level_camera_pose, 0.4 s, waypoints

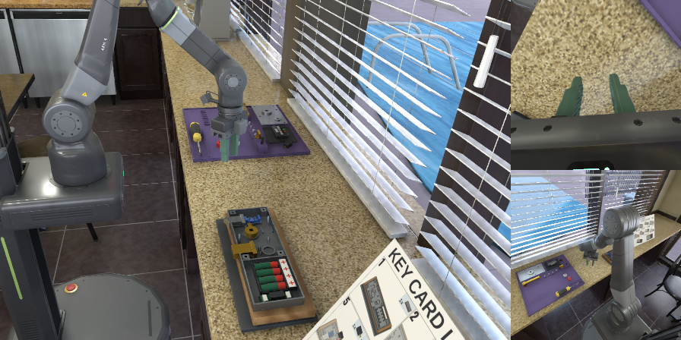R -44 591 1080, 0 100 0, 53 0 85, 34. Base. Camera 1544, 3 51 86, 100 -5 0
R489648520500600500553500585034 B500500500

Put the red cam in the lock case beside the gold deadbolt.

R481649560500600500514500599034
